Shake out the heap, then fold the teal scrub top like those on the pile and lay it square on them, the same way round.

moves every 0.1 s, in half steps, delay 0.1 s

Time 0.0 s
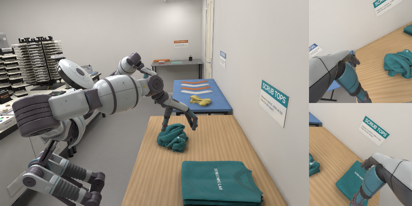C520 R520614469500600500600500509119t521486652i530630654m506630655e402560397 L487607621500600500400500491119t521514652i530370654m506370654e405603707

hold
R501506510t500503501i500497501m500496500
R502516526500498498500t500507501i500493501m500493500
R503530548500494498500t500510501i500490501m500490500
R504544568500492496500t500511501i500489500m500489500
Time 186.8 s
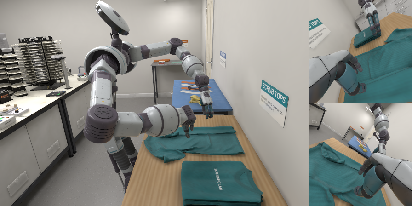C520 R544653525514596523525474593045t521525654i530590655m506591654e444583424 L582653585505600501483500598044t521474653i530410655m506409654e541541701

R599508480496510496500 L399506455500508504500e509504483
R602504479494510496500 L401502456500510504500e509508481
R600508478494510496500 L399504455500510504500e509518481
R597512480496508496500 L397508455500510504500e511530481
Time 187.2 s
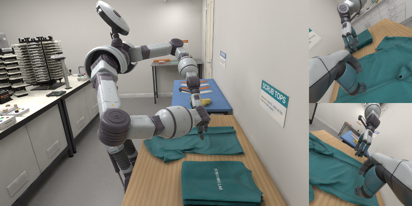C520 R565654520517596520531475592045t521525654i530590655m506591654e455590428 L562654575504600501489500599044t521474653i530410655m506409654e542543698

R600510478496508496500 L399506455498510502500e511538481
R600508478496510496500 L401504456498510502500e511540479
R600508478494510496500 L401504458500508502500e512546473
R600506478494510496500 L401502456500508502500e512546467
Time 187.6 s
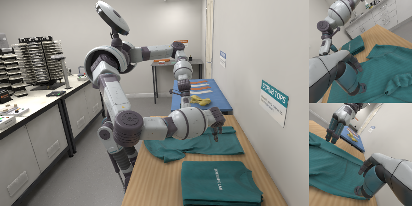C520 R585656516519597518536476590045t521525654i530590655m506591654e467595435 L541655566502600500496500600044t521474653i530410655m506409654e544550694

R593508480494510496500 L403506452498510502500
R577518485496508498500 L416514440498508504500
R559524490496506498500 L433522428500506502500
R543530493496506498500 L450526413500506502500e524554405
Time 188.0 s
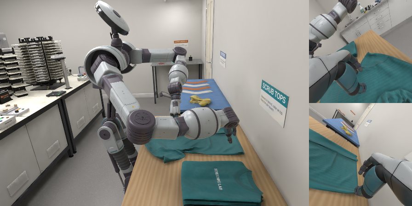C520 R603658512522597514541478589045t521525654i530590655m506591654e479598442 L522657556501600500501500600044t521474653i530410655m506409654e547560685

R530530494496506498500 L456532405500506500500e521550397
R526532496496506498500 L460532401498506500500e515552395
R526530498 L460532403e509554396
R524534500496504498500 L460534405498504500500e503552398
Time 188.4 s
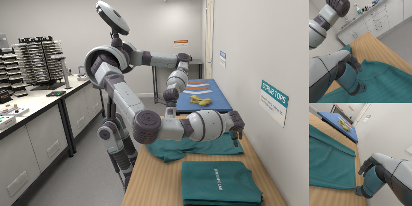C520 R611664511523597511544480587045t521525654i530590655m506591654e484601447 L513663537500600500505500600044t521474653i530410655m506409654e552571665

R526534500496504498500 L462534403498504500500
R526530498496506498500 L462532401498506500500
R524532496 L462532409
R518528497498504500500e515504513 L469526426500504498500
